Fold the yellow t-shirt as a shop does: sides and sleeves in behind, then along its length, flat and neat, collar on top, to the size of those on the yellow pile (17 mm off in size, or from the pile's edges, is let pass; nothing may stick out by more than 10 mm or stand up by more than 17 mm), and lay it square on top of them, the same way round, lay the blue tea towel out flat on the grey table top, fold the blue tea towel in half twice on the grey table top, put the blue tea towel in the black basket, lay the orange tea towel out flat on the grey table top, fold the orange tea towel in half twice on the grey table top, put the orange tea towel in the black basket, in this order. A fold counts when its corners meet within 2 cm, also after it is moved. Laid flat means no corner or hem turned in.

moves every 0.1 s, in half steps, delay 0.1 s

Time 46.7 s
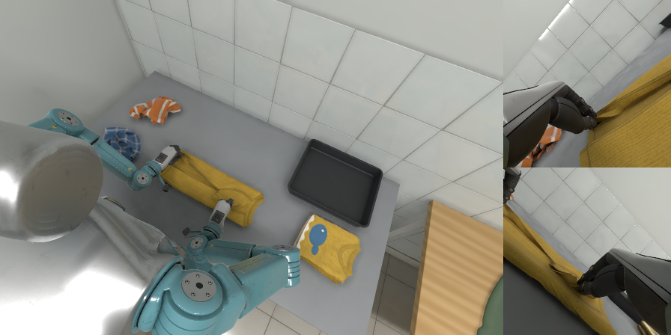C562 R490720325527580554535440572000t514544624i522551626m505543623e531662264 L434721380527580554465560428000t514462625i522450626m503451625e361651357

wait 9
L500500502
R500498502
R501494504 L502498502498500500500
R503490507498500502500 L501496504498500502500
R505486509 L503496507498500502500
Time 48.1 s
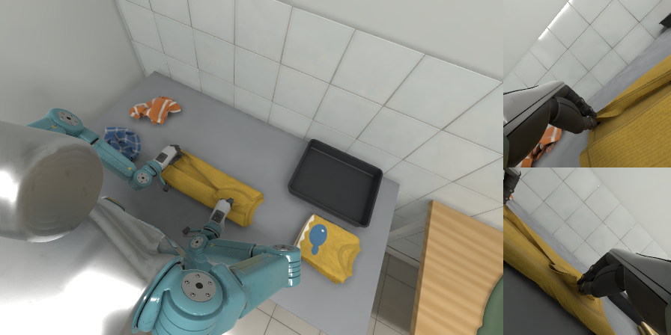C562 R490719325527580553535440572000t514544624i522551626m505543623e531662264 L434720380526580553465560428000t514462625i522450626m503451625e361651358

R506482513496500501500 L505496507496500501500
R510478518496500501500 L505496509493500503500
R512478518495500503500 L505494509493500503500
R511478520493500503500 L506494511493500503500
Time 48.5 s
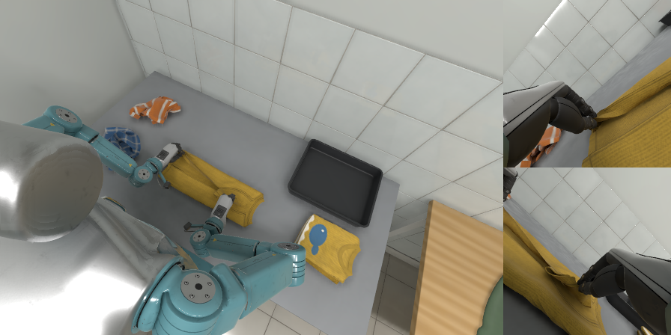C562 R492715328525582551536443574000t514544624i522551626m505543623e533659265 L435720382525583551464556426000t514462625i522450626m503451625e361649359

R511476524493500503500 L506494511493500503500
R513476524493500503500 L506494511493500503500
R513478524495500503500e514476512 L505496509493500503500
R514480526495500503500 L505496509493500503500
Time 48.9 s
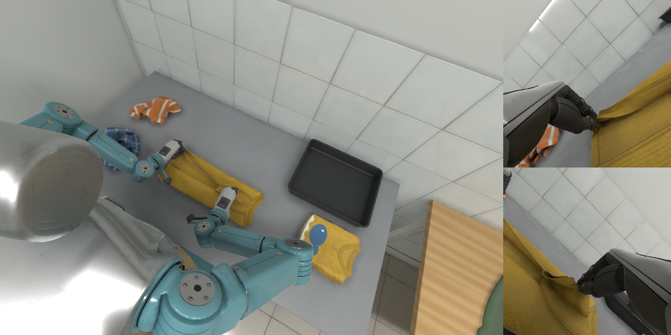C562 R494710333523585547538448577000t514544624i522551626m505543623e536655266 L437718384523585547462552423000t514462625i522450626m503451625e361646360

R514482528493500503500 L504498511493500503500
R517482533493500503500 L504498511
R519482537495500503500 L504498511496500501500
R519484537496500501500 L505498509495500503500
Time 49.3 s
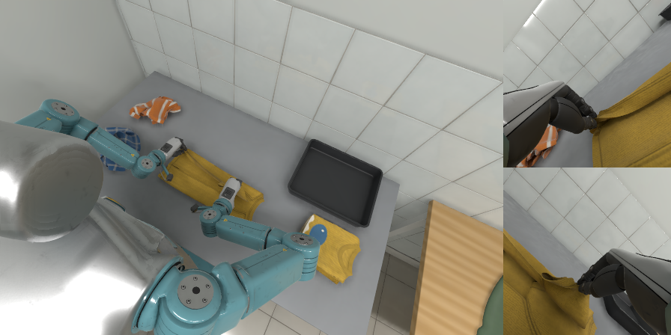C562 R497707339521588543539452579000t514544624i522551626m505543623e539650268 L437718386521588543461548421000t514462625i522450626m503451625e361645361

R519484535496500501500e508476515 L505496509495500503500
R514488526495500503500 L503498507496500501500
R510494518 L501498504496500501500
R501500504500500500500 L500502500500500500500
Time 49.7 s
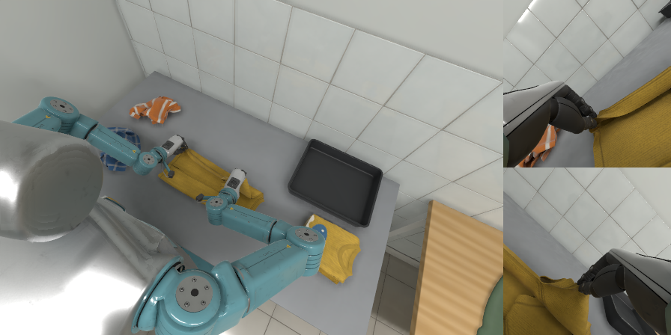C562 R501704345520589540539455580000t514544624i522551626m505543623e541646271 L438718388520589540461545420000t514462625i522450626m503451625e361643362

R495506491505500497500 L498502498504500499500
R489516480507500497500 L497504493507500497500
R486522474508500497500 L497504493507500495500e502506498
R484524469509500495500 L495504491509500495500
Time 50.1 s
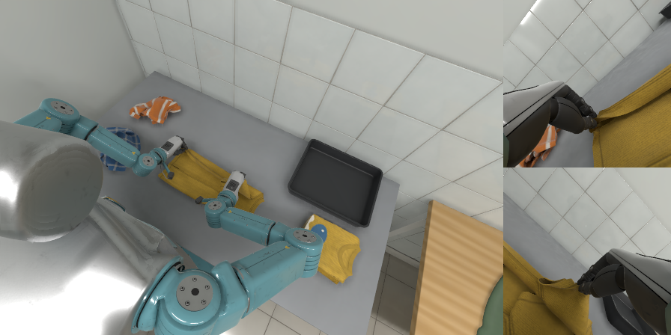C562 R500706343521588543539452579000t514544624i522551626m505543623e540648270 L438718387521588543461548421000t514462625i522450626m503451625e361644361

R484526469507500495500 L497504492508500497500
R486526470507500497500e487520494 L496506489507500497500
R486524474507500497500 L495506491507500497500
R485524476507500497500 L497504493507500497500
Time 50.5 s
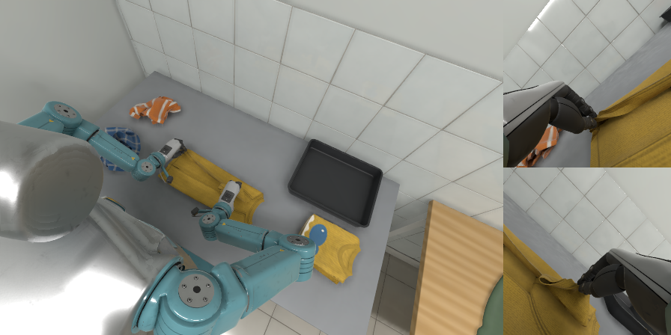C562 R497710338523585547537447576000t514544624i522551626m505543623e537653268 L437719386523585547463552423000t514462625i522450626m503451625e362646360

R487524476507500497500 L497504493507500497500
R489522478 L495504493507500497500
R489522480504500499500 L495504493505500497500
R490520482505500497500 L497504493504500499500
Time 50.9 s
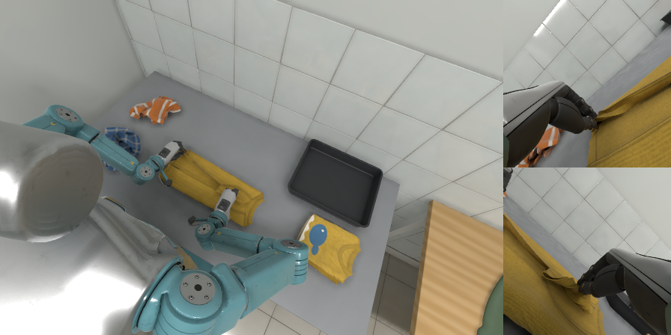C562 R494715333525582551536443574000t514544624i522551626m505543623e534657266 L436720384525582551464557426000t514462625i522450626m503451625e362648359

R490518482505500497500 L497504495504500499500
R494514487 L497504495
R495510491502500500500 L498502498502500498500
R499506496502500500500 L498502498
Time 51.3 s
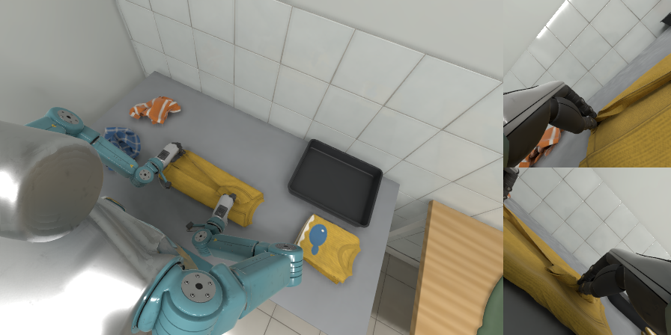C562 R492719329526580553535440572000t514544624i522551626m505543623e532661265 L436720383526581553464559428000t514462625i522450626m503451625e362650358

R500504498
hold
hold
R498500500
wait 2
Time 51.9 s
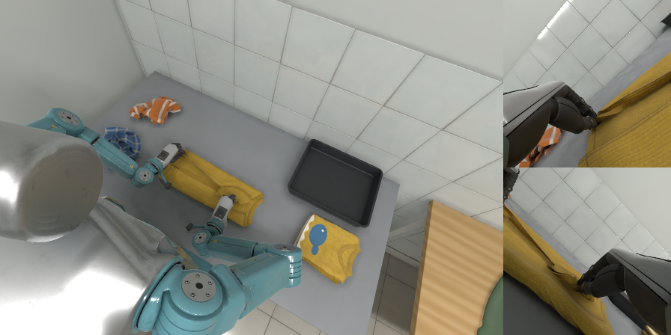C562 R492720329526580554535440572000t514544624i522551626m505543623e531662264 L436721383526580554465560428000t514462625i522450626m503451625e362650358

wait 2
R500500500496500501500t505532483i496478489m500496497 L500498500498500502500t506465482i497523488m502510494
R502498500491500505500t503512494i498494497m499508501e507490507 L500498500491500505500t503484493i499507496m501499498
R502498502485502508500t501489500i499511501m499520504 L502498502485500508500t502505499i500488501m501487500
R502498502478502509500t501481501i499515500m500521504 L501498504478500509500t502511500i500484500m502486500
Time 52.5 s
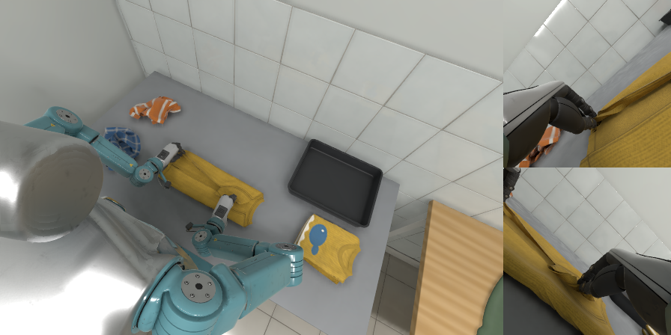C562 R492720329525583550536444574000t514545623i522552626m504547623e532661265 L435721383524583550463556426000t514461624i522449626m502449625e361649358

R502498502476500511500t502479501i499517499m500515502 L502496502476500513500t501514500i499483499m502484500e495468518
R502496502474500512500t501487501i500510499m501507500 L500496502474500514500i499490499m501491500
R500496502474500514500t500496500i500503499 L500498500474502514500t500504500i500497500m501496500
R500498500474500514500t500501500i500499500e517474509 L500498500474502512500
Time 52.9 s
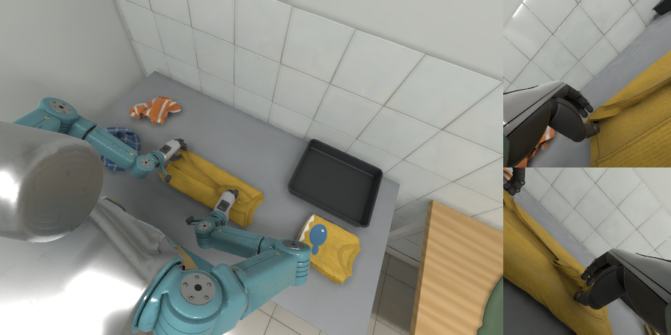C562 R492720329518592534541462583026t515526624i521568625m504565626e535657266 L435720383516592534459538417026t515473624i521432625m504433625e360644361

R500500498474500512500i500498500 L500498500474500512500t500499500m500501500
R500498500476500513500 L500498500474500512500t500499500i500501500
R498498498476500513500 L500500498476500511500e508472513
R499500496478500511500 L498500498478500511500
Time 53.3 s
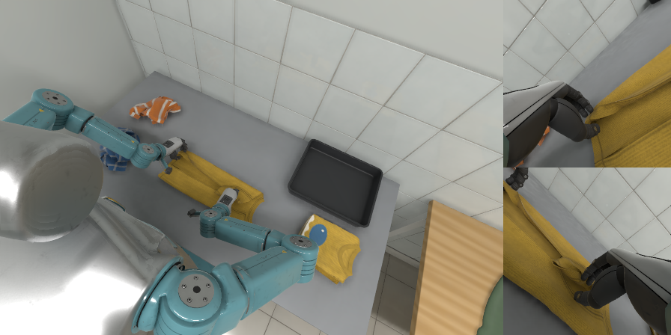C562 R491720328508598516544482588024t515527624i521566625m504566626e538652267 L435720382508598516456518412025t515473624i521433625m504433625e360638364

R499500496478500511500 L497500495478500511500
R497500495478500511500 L495500495478500511500
R497500495478500511500 L495502493478500511500
R497502493478500511500e506480513 L495502493478500511500
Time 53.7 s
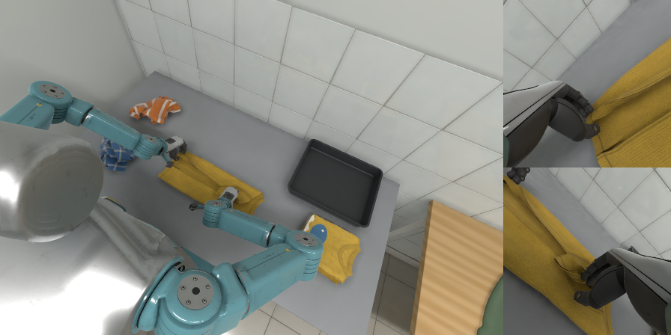C562 R490720326500600500544500590024t515527624i521566625m504566626e540649269 L434721380500600500455500411025t515473624i521433625m504433625e362633366

R497502492480500509500 L495500491480500509500
R494502489485500506500 L494500489487500506500
R492502485 L492502485491500505500
R491500480496500501500 L488502482e498494502
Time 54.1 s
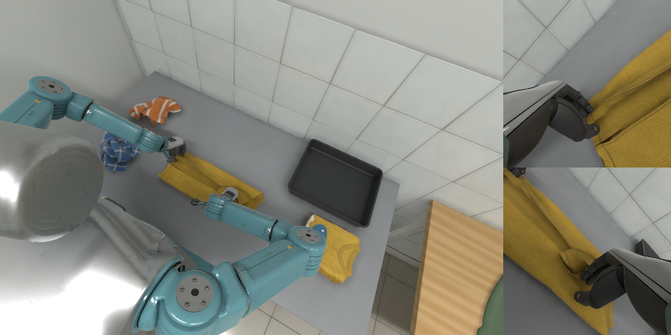C562 R489720323494599488544514589024t515527624i521566625m504566626e541646271 L432721377494599488456487411025t515473624i521433625m504433625e363629367

R491500478498500502500 L489500480
R489502478 L489500480498500502500
R489502476498500502500 L487502478
R489502476 L487502478
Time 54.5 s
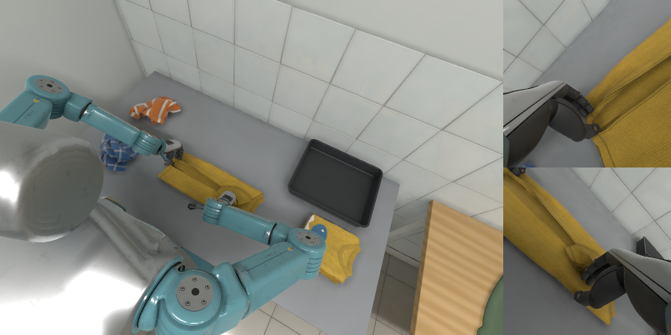C562 R487720319493599486544515589024t515527624i521566625m504566626e541647269 L430721373493599486456484412025t515473624i521433625m504433625e362629367

R491500480 L489500480
R492500485 L491500480498500500500
R494498487502500498500 L490498482500500500500
R494492487505500497500 L490492482507500497500
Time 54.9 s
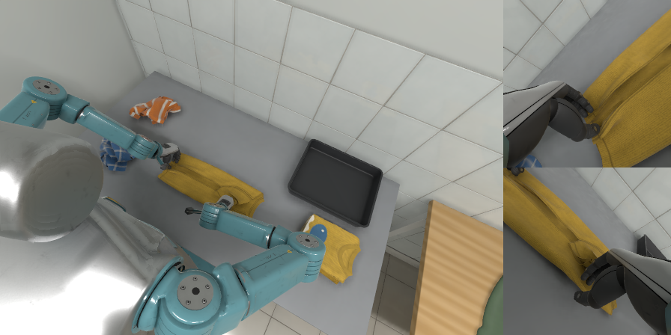C562 R485720315493599486544516588024t515527624i521566625m504566626e541648268 L428721369493599485456484412025t515473624i521433625m504433625e360630367

R494482487509500495500 L490484484509500495500
R494474489511500496500 L490476484509500495500
R495468491511500496500e502494500 L492468485511500496500e486490498
R495464491509500495500e503492505 L494464487511500496500e488488500
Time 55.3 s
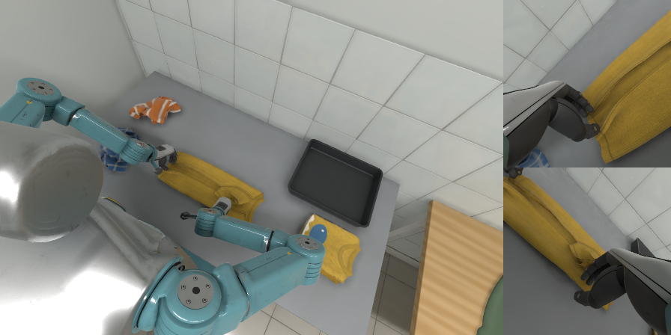C562 R484716312496600492544509589024t515527624i521566625m504566626e541649266 L426717366496600491456491411024t515473624i521433625m504433625e356630366

R497458493509500495500e503492505 L494460487509500495500e486488500
R497458493509500495500e502494502 L494462489509500495500e484490498
R498468498507500497500 L495468491507500497500e490490499
R498480498505500497500 L497480493504500499500
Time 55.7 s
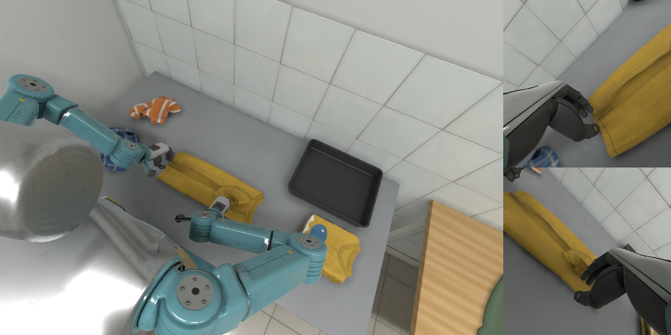C562 R484708311499600498544502590024t515527624i521566625m504566626e542647267 L425710363499600498455498411024t515473624i521433625m504433625e353627366

R500490500 L498492498
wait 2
R500500500 L500500500
hold
R503500508498500502500
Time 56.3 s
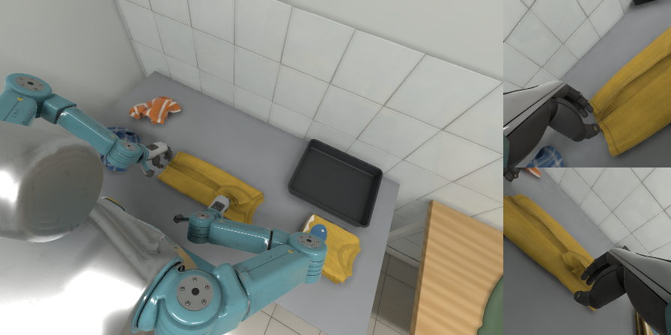C562 R483706311501600500544500590024t515527624i521566625m504566626e542647267 L424707363500600500455500410024t515473624i521433625m504433625e352627366

R508500517495500503500
R514504530491500505500
R518508539489500506500
R522512544487500506500
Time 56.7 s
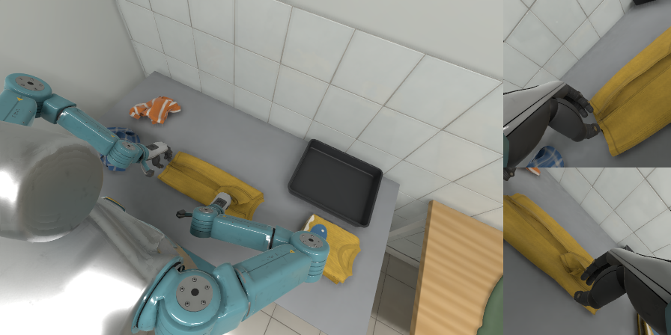C562 R485706315498600497544504590024t515527624i521566625m504566626e543645268 L424707363500600500455500410024t515473624i521433625m504433625e352627366

R522514544485500506500e504478517
R520516541485500508500e501480518
R518518539485500508500
R517524535482500510500
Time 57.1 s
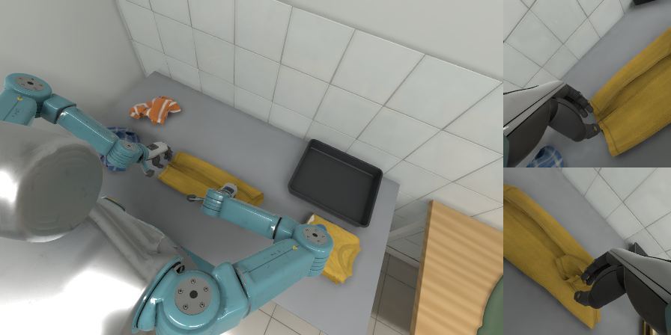C562 R489709323493599486544515589024t515527624i521566625m504566626e543641271 L424707363500600500455500410024t515473624i521433625m504433625e352626366

R516530531482500512500
R510536518484500510500
R503538507487500506500
R498532498492500503500
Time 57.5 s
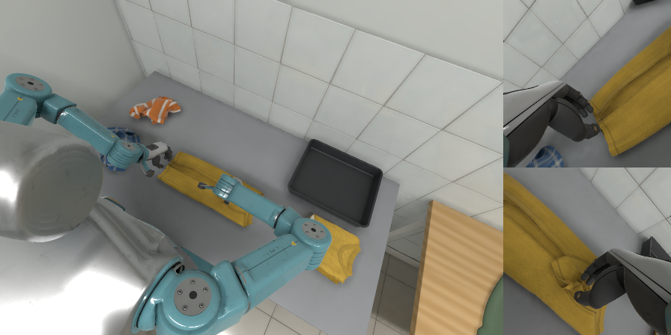C562 R492715329486595473542530586024t515527624i521566625m504566626e542641274 L424707363500600500455500410024t515473624i521433625m504433625e352626366

R497522493496500501500
R497512495
hold
hold
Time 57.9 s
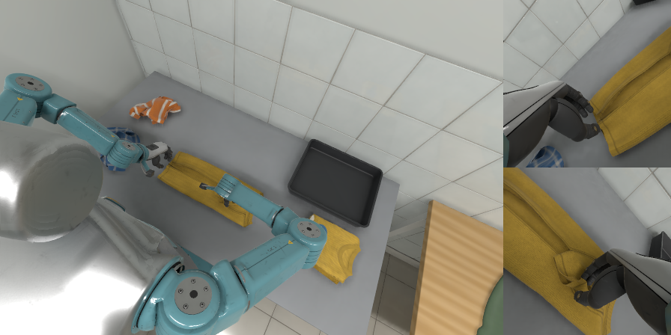C562 R491720328485594469542534584024t515527624i521566625m504566626e540643275 L424707363500600500455500410024t515473624i521433625m504433625e352626366

hold
R500500498
hold
R499500496
R497500492
R496502489
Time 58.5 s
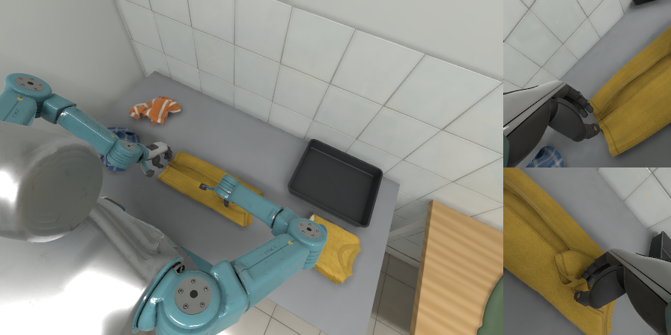C562 R491720328485594469542534584024t515527624i521566625m504566626e540643275 L424707363500600500455500410024t515473624i521433625m504433625e352626366

R494502487
R490500482
R489500478e503498496
R489500476
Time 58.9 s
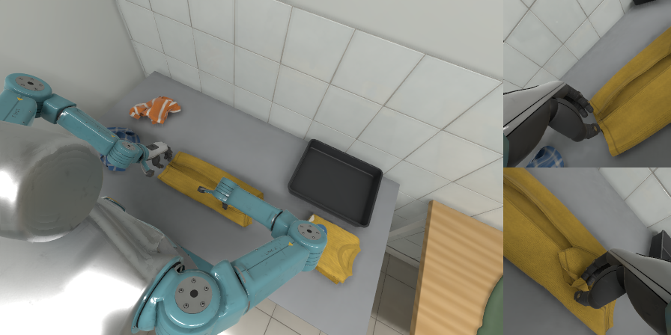C562 R490720326485594469542534584024t515527624i521566625m504566626e541644273 L424707363500600500455500410024t515473624i521433625m504433625e352626366

R489500476
R489502476
R489500480
R490500484
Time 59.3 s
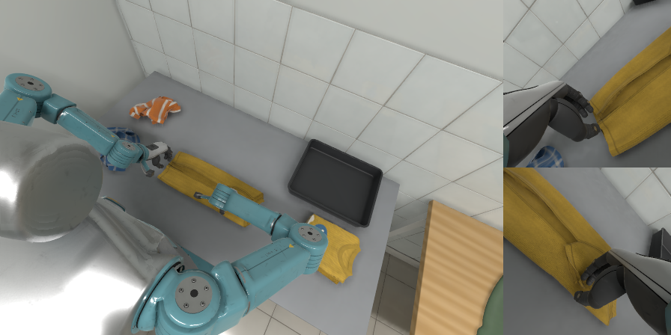C562 R488720320485594470542534584024t515527624i521566625m504566626e541644272 L424707363500600500455500410024t515473624i521433625m504433625e352626366

R494500487
R496500489502500500500
R497498493504500499500
R499496494505500497500
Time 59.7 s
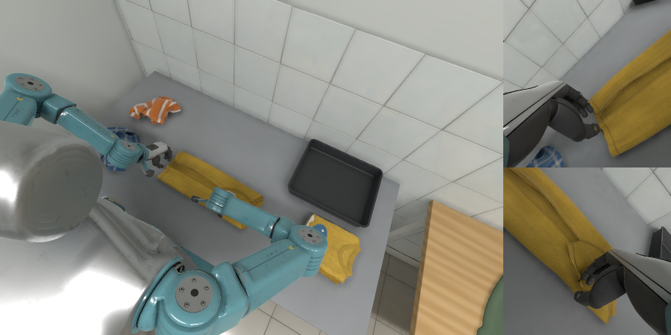C562 R486720317485594470542534585024t515527624i521566625m504566626e541645271 L424707363500600500455500410024t515473624i521433625m504433625e352626366

R499492494505500497500
R501490496504500499500
R501488496504500499500
R501486496505500497500
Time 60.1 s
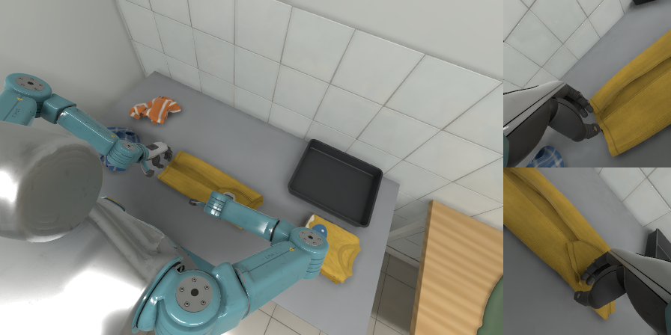C562 R486719316487595473542530586024t515527624i521566625m504566626e542645269 L424707363500600500455500410024t515473624i521433625m504433625e352626366

R501486496507500497500
R501484494
R503482494504500499500
R503478496505500497500
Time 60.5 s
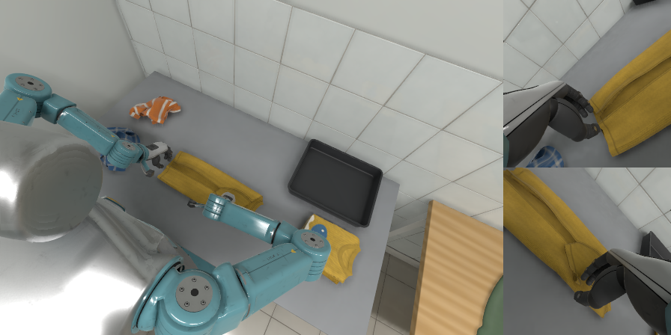C562 R486716315488597477543526587024t515527624i521566625m504566626e543644268 L424707363500600500455500410024t515473624i521433625m504433625e352626366

R503478496505500497500
R503478496507500497500e508488499
R505478495
R505478495504500499500
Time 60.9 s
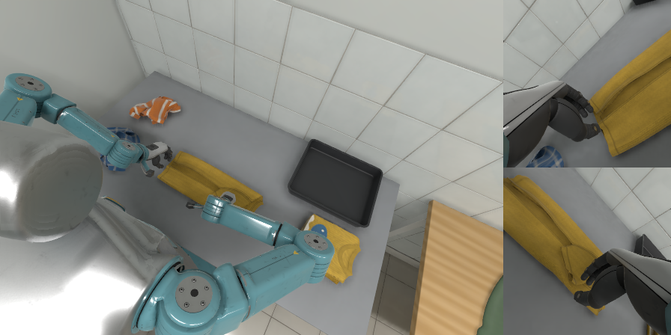C562 R487711314490598481543521588024t515527624i521566625m504566626e544643267 L424707363500600500455500410024t515473624i521433625m504433625e352627366

R505480497504500499500
R502484498502500498500
R502488500502500498500
R500494500
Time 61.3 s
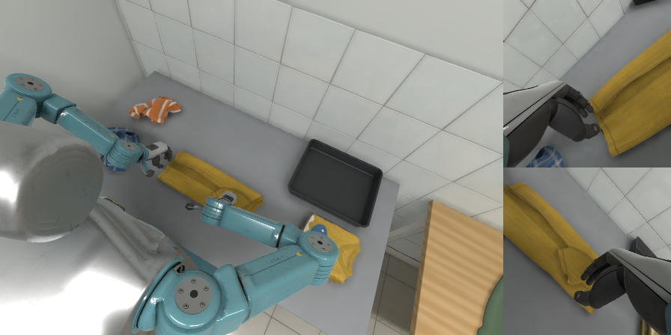C562 R488707314491598484544518588024t515527624i521566625m504566626e545641266 L424707363500600500455500410024t515473624i521433625m504433625e352627366

R500496498
hold
hold
hold
